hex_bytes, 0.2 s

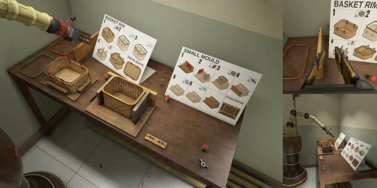R -303 716 1074, 39 68 62, 86 -2 -52, 38. Base. Camera 869, 5 75 66, 100 -6 0

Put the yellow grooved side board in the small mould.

8576438F782E8F4824B61800800800
